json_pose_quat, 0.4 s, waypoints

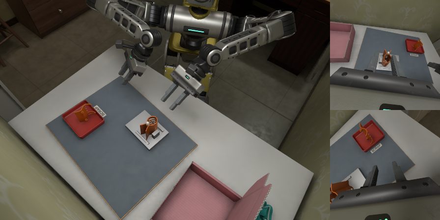R 442 -258 149, 27 -51 -82, -88 -47 0, 40. L 569 -52 214, 63 -52 -58, -64 -77 0, 34. Base. Camera 1003 -12 868, -52 -6 -85, -18 98 4
{"right": {"position": [0.442, -0.258, 0.149], "rotation": [0.156, 0.817, -0.492, 0.257], "gripper": 0.040}, "left": {"position": [0.569, -0.052, 0.214], "rotation": [0.157, 0.834, -0.303, 0.433], "gripper": 0.034}, "base": [0.000, 0.000, 0.000]}

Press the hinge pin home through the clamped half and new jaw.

{"done": true}
